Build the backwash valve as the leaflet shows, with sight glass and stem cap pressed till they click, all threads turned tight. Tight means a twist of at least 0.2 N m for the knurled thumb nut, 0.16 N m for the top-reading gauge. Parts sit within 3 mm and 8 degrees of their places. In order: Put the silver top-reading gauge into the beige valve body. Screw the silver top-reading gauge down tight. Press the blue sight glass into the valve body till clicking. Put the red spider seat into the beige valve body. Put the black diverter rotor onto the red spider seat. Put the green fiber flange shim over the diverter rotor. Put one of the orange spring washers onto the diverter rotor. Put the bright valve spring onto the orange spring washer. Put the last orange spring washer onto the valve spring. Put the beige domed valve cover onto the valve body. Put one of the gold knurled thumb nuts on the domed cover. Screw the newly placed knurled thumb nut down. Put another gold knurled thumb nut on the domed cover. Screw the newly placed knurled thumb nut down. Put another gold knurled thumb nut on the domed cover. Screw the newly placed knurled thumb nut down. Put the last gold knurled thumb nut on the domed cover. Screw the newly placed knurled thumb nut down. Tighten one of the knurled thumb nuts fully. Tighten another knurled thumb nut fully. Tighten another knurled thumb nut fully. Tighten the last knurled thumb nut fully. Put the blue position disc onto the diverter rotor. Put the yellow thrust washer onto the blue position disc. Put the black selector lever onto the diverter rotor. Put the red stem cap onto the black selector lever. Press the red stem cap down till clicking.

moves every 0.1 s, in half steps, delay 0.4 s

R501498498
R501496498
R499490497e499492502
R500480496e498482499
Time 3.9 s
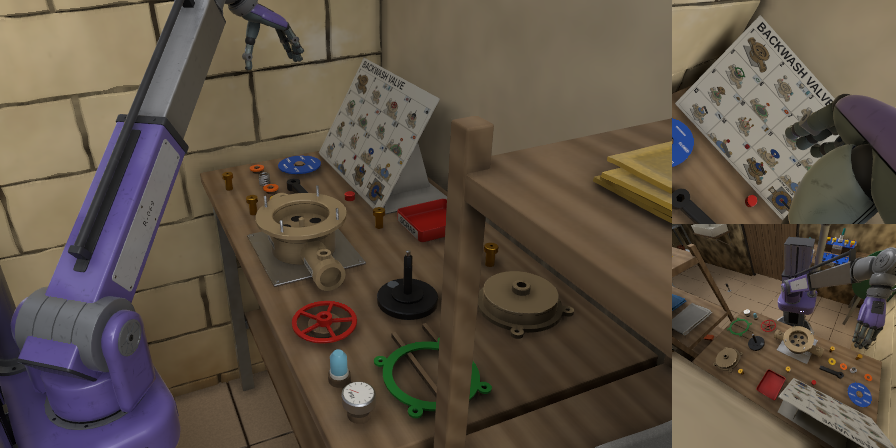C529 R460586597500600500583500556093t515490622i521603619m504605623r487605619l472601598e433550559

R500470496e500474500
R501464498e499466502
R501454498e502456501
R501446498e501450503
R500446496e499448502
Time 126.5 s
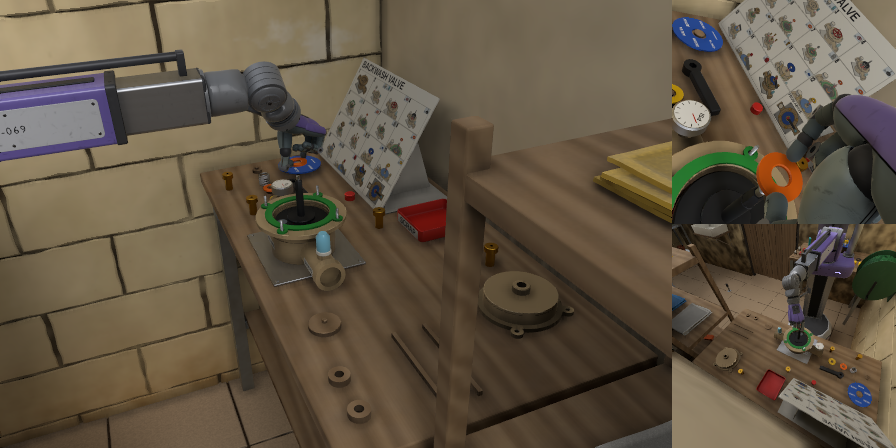C529 R475623532494600507554497584011t518526605i518571605m507532570r492529565l483531557e442574495

R498532499
R500532500
R498544499
R499554497
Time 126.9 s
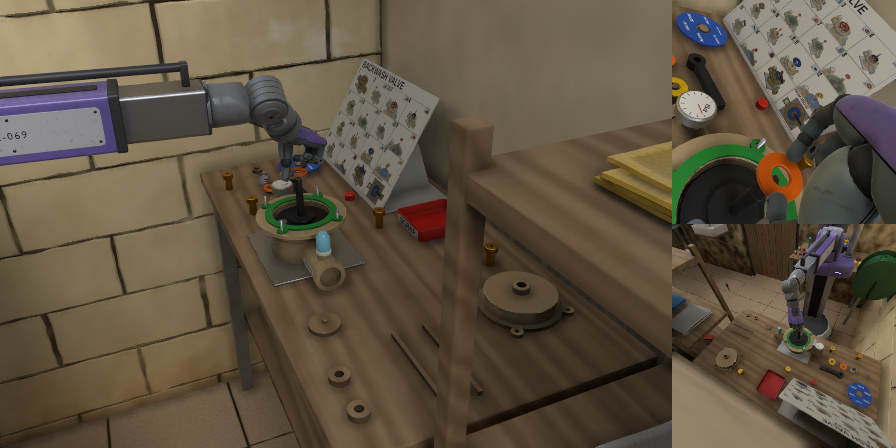C529 R475630532494599509553496584011t518526605i518571605m507532570r492529565l483531557e442580494

R499560497
R499560497t499506498i501492496
R498552499
R500540500
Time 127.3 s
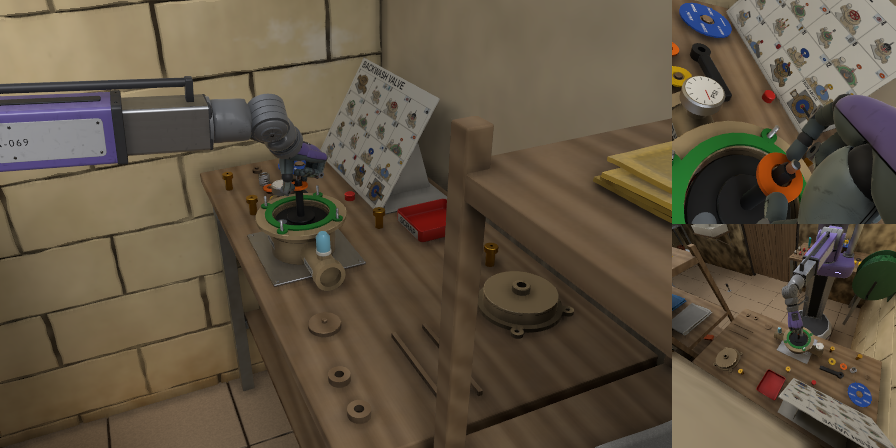C529 R475639532494599509553496584011t518526605i518572605m507532570r492529565l483531557e443588494

R498522499
R499516497t500508497i500494499
hold
hold
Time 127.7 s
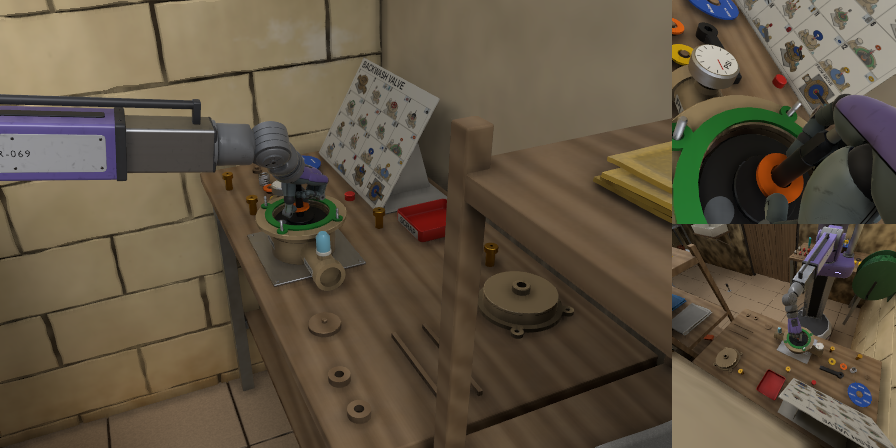C529 R475649532493599509554496584012t517525605i518570604m507532570r492529565l483531557e443596494

R499510497t500504499i501497499r500500499l500500501
R499506497t499500500i501500499r500500499l500500499
R499504497i500501499r499500500l501500500
R498502499t500499500r499500500l501500500
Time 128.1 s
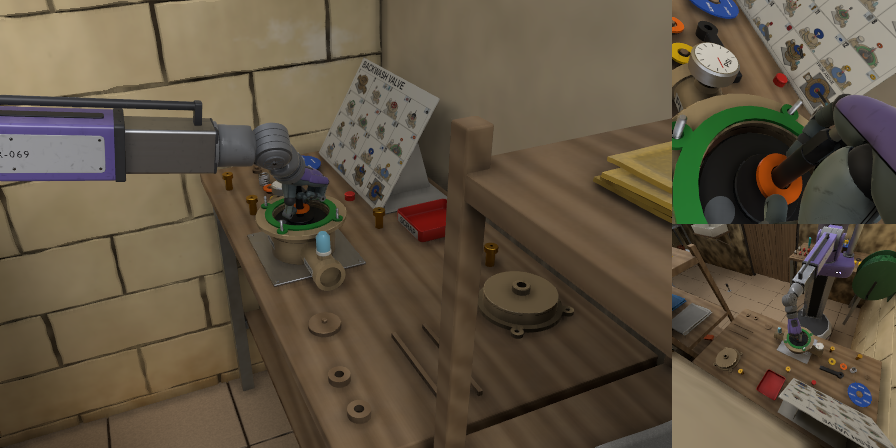C529 R475649532493599509554496584012t518524605i517570605m507532570r492529565l483531557e444596495

R496500498t500498500i500502500r500500501
Rt499495501i499505501m500501507r500501504l500500506
R499500497t499493502i499508502m500501511r500501506l500500505
R499494497t499493502i498507502m500502511l499501509
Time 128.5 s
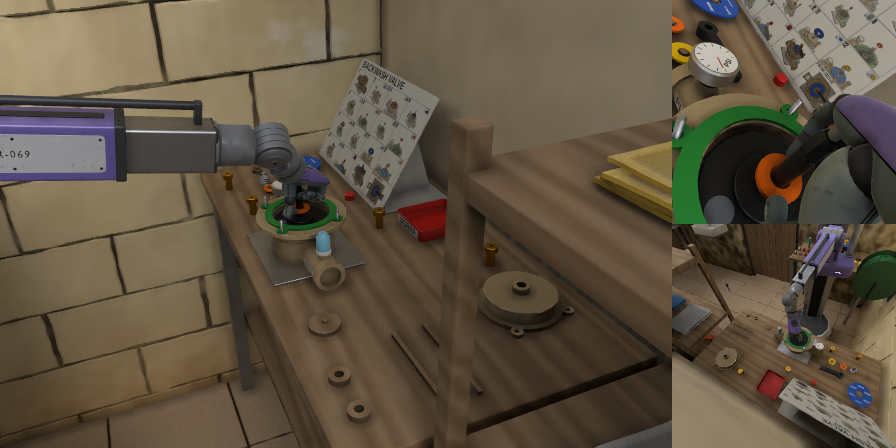C529 R475649532493599509554496584012t517524605i518571604m507532570r492528565l483531556e443596494

R499474497m500503509r500501503l500500505
R498454499m500503507r500501503l500500506
R498452499i500501500r500501503l500500505
R498466499r500501503
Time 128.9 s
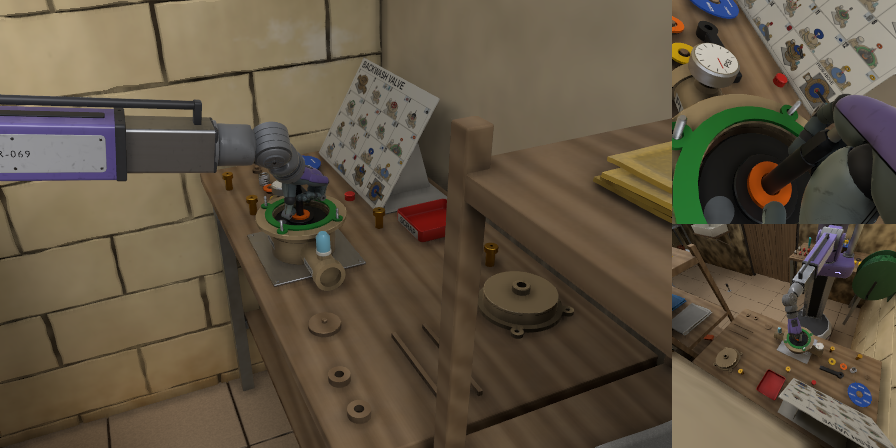C529 R475648532493599508553497584023t516518607i517578606m507533579r492529571l483531562e443595494

R499482497r500501503
Rr499501503l500501502
hold
hold
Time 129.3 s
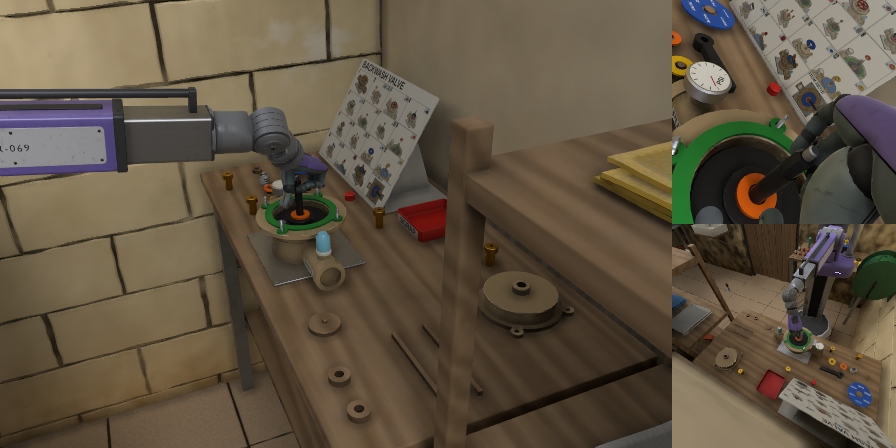C529 R475640532494599509553496584027t516516607i516580607m507536586r492531575l482531568e443589494

Ri500501502m500501502
Rt501496506i501507508m499506512l501501501
Rt502488511i503515512m498525529
Rt501480513i505518510m499547533
Rt498480509i507516505m501558524
Rt500487504m502546509
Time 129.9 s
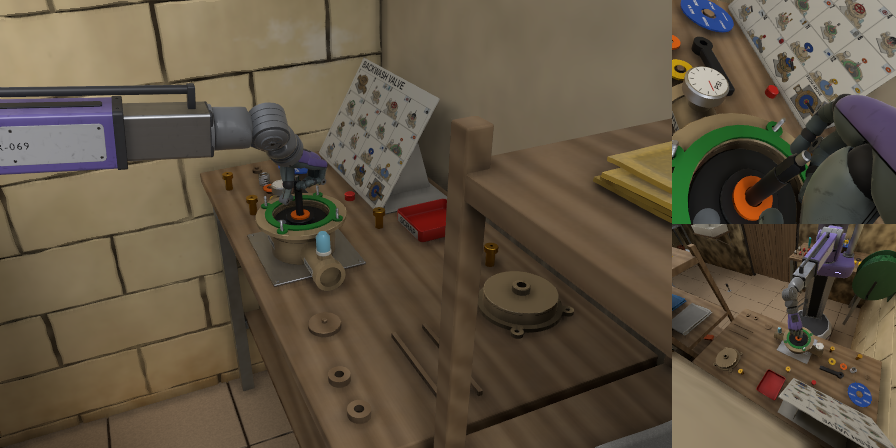C529 R475640532494599509553496584028t516515607i516581608m507536587r491532578l482532570e443588494

Rt500493501m501526501
Rt500497500
Rt498498500
R499490502t498505500i500497501m500496500
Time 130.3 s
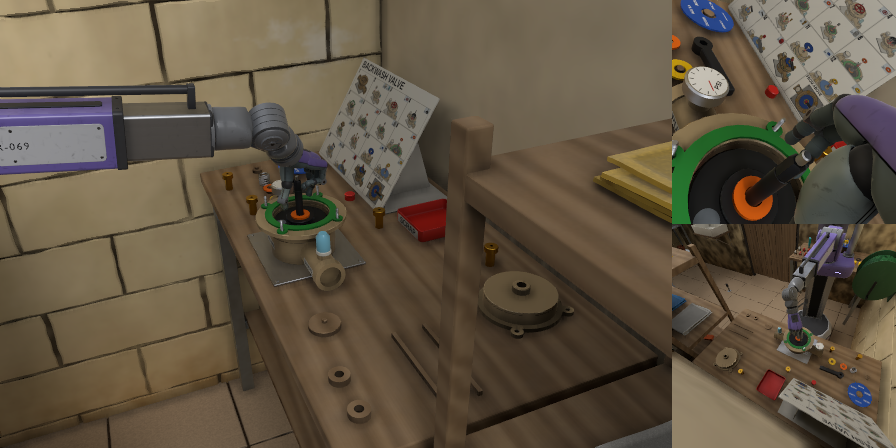C529 R475640532494599509553496584085t516494622i522602619m505588624r491532579l482532570e443588494

R498476505t499509500i500494502m500492500
R489462528t500512500i500491503m500489500
R476458562499502497500t500511500i500490503m500489500
R465470596497504497500t500511500i500490502m500489500
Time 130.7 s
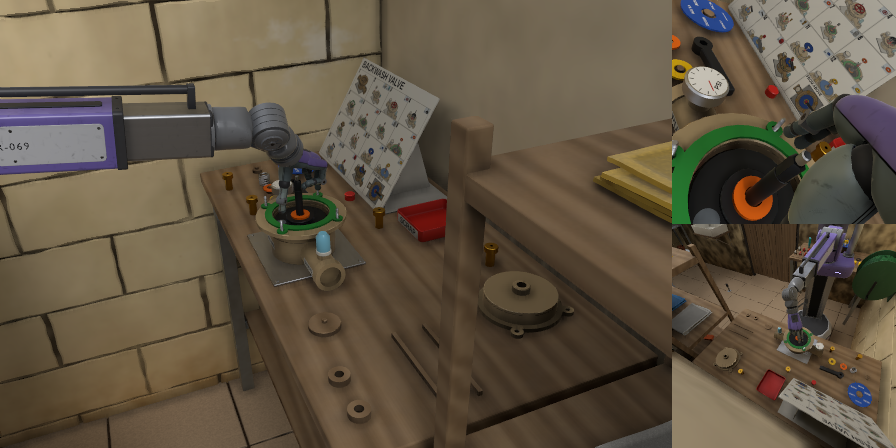C529 R475640532494599509553496584093t516490622i524603619m506604623r491532579l482532570e443588494

R459490615496506498500t500511500i500489501m500489500
R457508623496504498500t500509500i500489501m500489500
R457518623497504497500t500506500i500489500m500489500
R456526625497504497500t500505500i500496500m500495500
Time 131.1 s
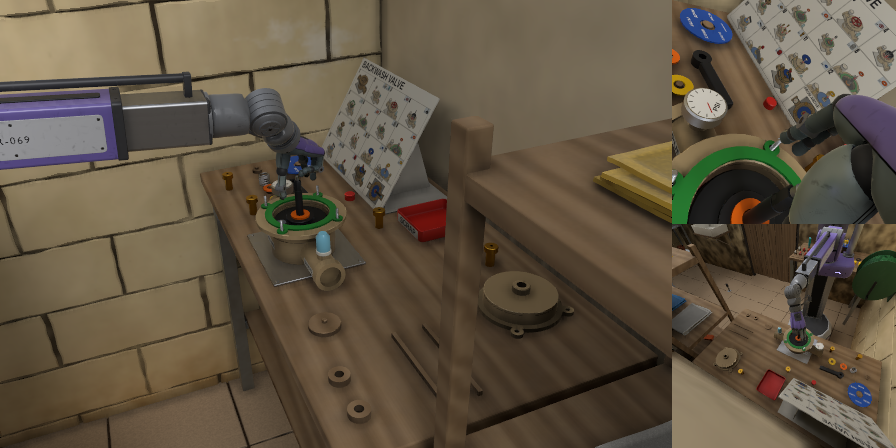C529 R472633540495600508554496584074t515503622i524593622m506592623r491532579l482532570e438582504

R457530623499506497500t500505500i500498500m500496500
R458532621499506497500t500505500i500497500
R459534620499504497500t500501499i500495500m500495499r500499498
R459536620496504498500t499496500i500500499m500499500r500499499
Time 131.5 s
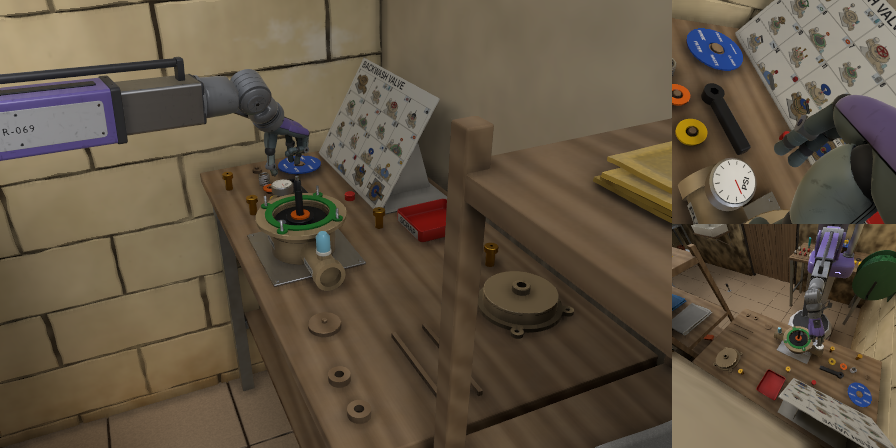C529 R464635566497600505557498582050t515514622i524580623m506579623r491532579l482532570e431584527

R460536618496504498500t499499500i500499500
R459538615497504497500t500501500i500498500m500499500
R461538605499504497500t501515497i499491499m500493498r500499497l501500498
R470534585t500502500i500499500m500501500r500500499l500500501
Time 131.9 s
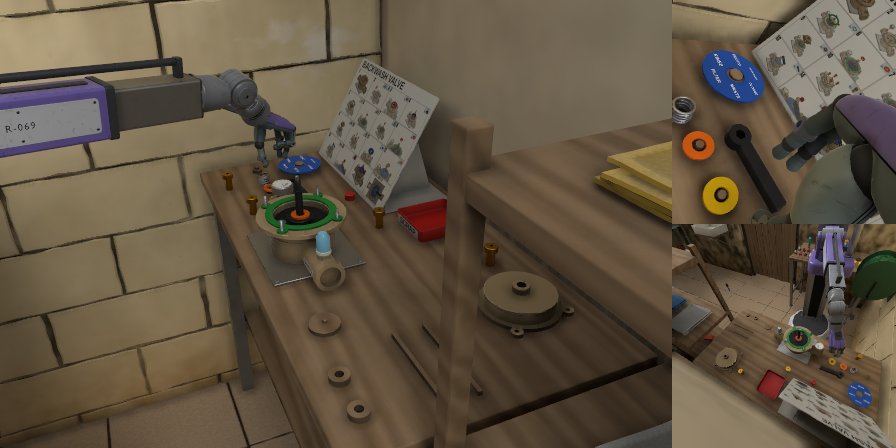C529 R455642591498600503560499580042t516518622i524576623m506575623r491532578l482532570e423590551

R481528557500502500500t500500501i500502500
R489518528t499495501
R494508508t500498500
R498500499
